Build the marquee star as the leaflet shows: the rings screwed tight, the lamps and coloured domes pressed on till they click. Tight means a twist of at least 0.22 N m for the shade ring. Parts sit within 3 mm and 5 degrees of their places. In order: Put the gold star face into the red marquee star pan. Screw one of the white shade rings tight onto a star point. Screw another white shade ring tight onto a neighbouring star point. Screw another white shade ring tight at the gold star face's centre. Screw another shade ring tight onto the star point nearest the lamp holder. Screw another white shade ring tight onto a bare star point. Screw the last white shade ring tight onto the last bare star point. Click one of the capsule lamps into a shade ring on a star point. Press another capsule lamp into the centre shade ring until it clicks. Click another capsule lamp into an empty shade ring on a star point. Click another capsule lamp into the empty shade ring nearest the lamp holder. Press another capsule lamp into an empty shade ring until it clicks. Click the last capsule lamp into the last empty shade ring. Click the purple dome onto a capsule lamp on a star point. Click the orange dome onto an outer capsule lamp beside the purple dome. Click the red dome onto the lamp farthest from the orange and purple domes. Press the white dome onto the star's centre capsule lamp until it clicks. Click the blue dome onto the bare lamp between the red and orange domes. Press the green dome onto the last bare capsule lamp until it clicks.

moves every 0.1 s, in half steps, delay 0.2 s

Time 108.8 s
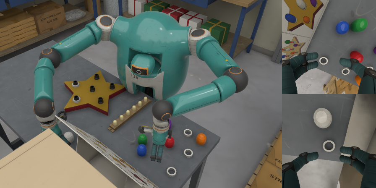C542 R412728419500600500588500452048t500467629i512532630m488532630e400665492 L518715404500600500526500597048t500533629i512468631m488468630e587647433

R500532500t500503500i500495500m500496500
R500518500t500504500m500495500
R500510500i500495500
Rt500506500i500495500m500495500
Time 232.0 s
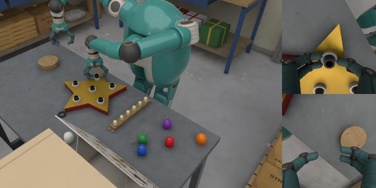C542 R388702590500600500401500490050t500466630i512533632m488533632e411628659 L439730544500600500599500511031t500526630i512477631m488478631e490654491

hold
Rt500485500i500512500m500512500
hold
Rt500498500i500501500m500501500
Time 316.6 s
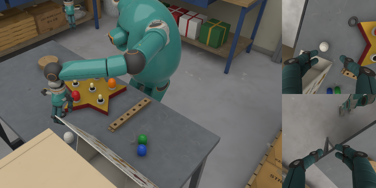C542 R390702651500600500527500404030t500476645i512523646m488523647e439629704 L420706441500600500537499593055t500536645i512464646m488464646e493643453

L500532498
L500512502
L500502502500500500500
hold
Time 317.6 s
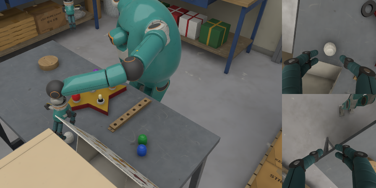C542 R390702651500600500527500404030t500476645i512523646m488523647e439628704 L420719436500600500544500590055t500536645i512464646m488464646e492649452

L498542502t500496500i500504500m500504500
L500538500i500505500m500505500
L502534500t500496500
L500520500t500496500i500505500m500505500
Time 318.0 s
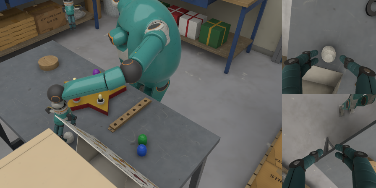C542 R390702651500600500527500404030t500476645i512523646m488523647e439628704 L419727437500600500544500590054t500536645i512464646m488465646e491653453

Lt500496500i500505500m500505500
Lt500496500i500505500m500505500
Lt500496500i500505500m500505500
Lt500496500i500505500m500505500
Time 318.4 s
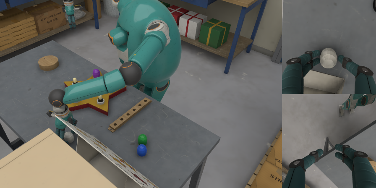C542 R390702651500600500527500404030t500476645i512523646m488523647e439628704 L419732438500600500544500590043t500531645i512470647m488471646e490655453

Lt500496500i500505500m500505500
L500496500t500496499i500503499m500503499
L500472500t500485495i500512496m500511496
L500444500502500500500t500474490i500520493m500519493
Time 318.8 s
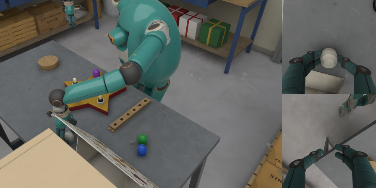C542 R390702651500600500527500404030t500476645i512523646m488523647e439628704 L419732437500600500544500590036t500528645i512475647m488475647e490655453

L501414510t500471488i500522492m500522492
L505402527t500471488i500523492
L511410554
L517430583500500498500e527454497
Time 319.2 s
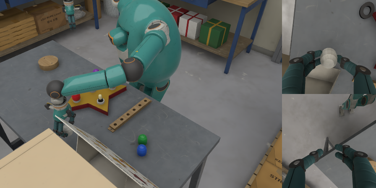C542 R390702651500600500527500404030t500476645i512523646m488523647e439628704 L419718439500600500544500590033t500526645i512475646m488476646e492650452

L523456604e523462497
L524474612
L525492616
L525494616
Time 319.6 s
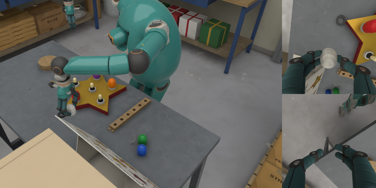C542 R390703651500600500527500404030t500476645i512523646m488523647e439628704 L423705458500600500544500590032t500526645i512475646m488476646e498640452

L525500616
L525502616
L525502618
L525504618500500500500e459492517
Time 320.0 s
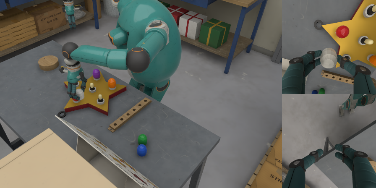C542 R390702651500600500527500404030t500476645i512523646m488523647e439628704 L429704483500600500544500590032t500526645i512475646m488476646e498638452

L523508616e451494522
L522514608e444502527
L517522583
L511526552
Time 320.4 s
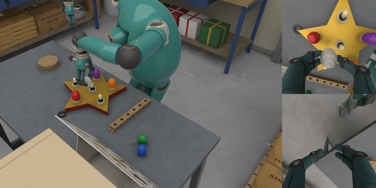C542 R390702651500600500527500404030t500476645i512523646m488523647e439628704 L434705508500600500544500590032t500526645i512475646m488476646e489637455

L507518523
hold
hold
hold
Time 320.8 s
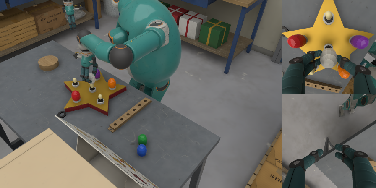C542 R390702651500600500527500404030t500476645i512523646m488523647e439629704 L437709518500600500544500590032t500526645i512475646m488476646e482639459

hold
hold
L500500500
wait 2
L498516500
L498532498
L500538498
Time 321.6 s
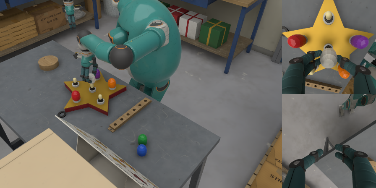C542 R390702651500600500527500404030t500476645i512523646m488523647e439628704 L437709518500600500544500590032t500526645i512475646m488476646e482639458

L500536498500500502500
L500528500
L500522500
L500520500
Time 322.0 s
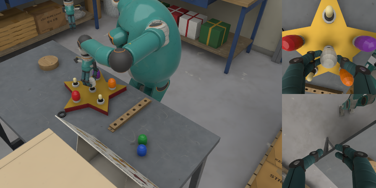C542 R390702651500600500527500404030t500476645i512523646m488523647e439628704 L436716517500600500544500590032t500526645i512475646m488476646e481643458

L500522500
L500524500
L500524500
L500524500
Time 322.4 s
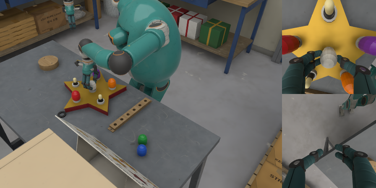C542 R390702651500600500527500404030t500476645i512523646m488523647e439628704 L436721517499600500544500590032t500525644i512475646m488476646e481646458

hold
hold
hold
hold
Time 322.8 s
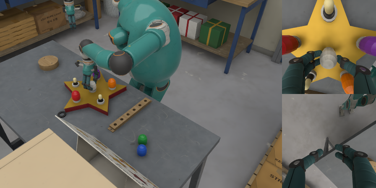C542 R390702651500600500527500404030t500476645i512523646m488523647e439629704 L437721517498600500544500590032t500525644i512475646m488476645e481647458

L498512500t500479492i500518495m500517495
L498502500501498496500t500493498i500506499m500506499
L498502500t500501500i500499500m500499500
L498498500t500502500i500498500m500498500
L500478500t500502500i500497500m500497500
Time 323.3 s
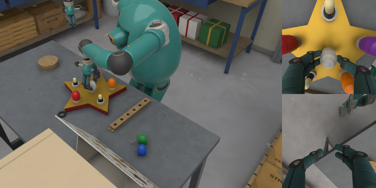C542 R390703651500600500527500404030t500476645i512523646m488523647e438629704 L437721517500600500543500590034t500526644i512475646m488476646e481647458

L498452500t500499500i500499500m500499500e504466503
L500430500t500504500i500495500m500495500e508452503
L505420495t500507500i500492500m500492500
L520424472500490500500t500508501m500492501
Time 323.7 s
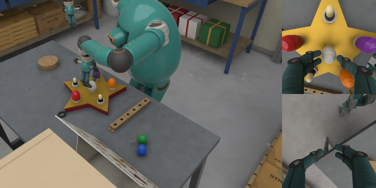C542 R390702651500600500527500404030t500476645i512523646m488523647e439628704 L436714517500600500543500590038t500528644i512472646m488473646e481643458

L538438444500478500500t500506501
L555464418500466498500
L567488402500460498500
L572502396500458498500m500499500
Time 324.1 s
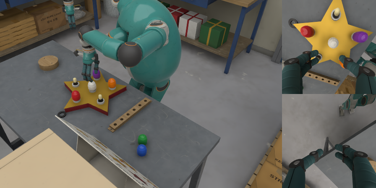C542 R390702651500600500527500404030t500476645i512523646m488523647e439628704 L442699509499600500533500594053t500536645i512465646m488465647e491634455

L570502398500458500500
L570500398498458500500
L570500398498458498500
L570500398500458498500
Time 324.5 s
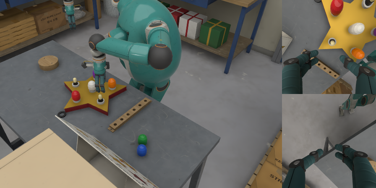C542 R390702651500600500527500404030t500476645i512523646m488523647e439628704 L457699487499600501502499600055t500537645i512465646m488465647e519633449

L570500396500458500500
L570500398498458500500
L570500396498456498500
L568502398498458498500
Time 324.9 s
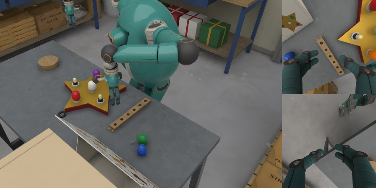C542 R390702651500600500527500404030t500476645i512523646m488523647e439628704 L472699464499600501471499596055t500537645i512465646m488464647e543630453

L568500398498458500500e551496525
L570500398500458500500
L570500398500458500500
L570508398498458498500
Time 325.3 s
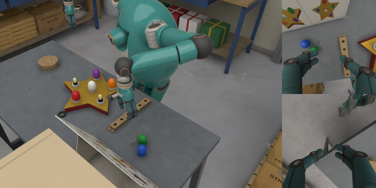C542 R390702651500600500527500404030t500476645i512523646m488523647e439628704 L487699442500600500442500582055t500537645i512465646m488464647e557628460

L563516405498462500500
L543556435498474500500
L523594467498486500500
L508592489
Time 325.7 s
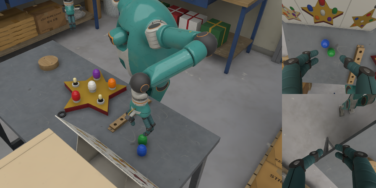C542 R390702651500600500527500404030t500476645i512523646m488523647e439628704 L501702421500600501421499562055t500537645i512465646m488464647e562627462

L500564498
L500532502
L500512502
hold
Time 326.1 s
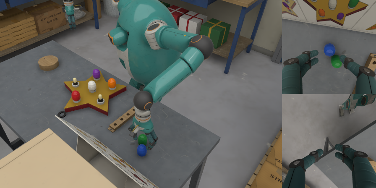C542 R390702651500600500527500404030t500476645i512523646m488523647e439628704 L502719419500600500419500559055t500537645i512465646m488464647e558629459

hold
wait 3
L498516502
L496534501
L496544501
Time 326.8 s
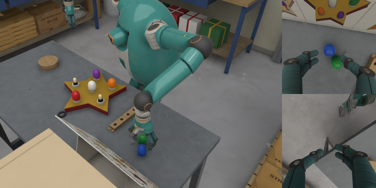C542 R390702651500600500527500404030t500476645i512523646m488523647e439628704 L502719419500600500419500559055t500537645i512465646m488464647e557629459

L498544500t500496500i500504500m500504500
L500538500t500495500m500505500
L500532500i500504501m500505500
L502518500t500495500i500504500m500505500
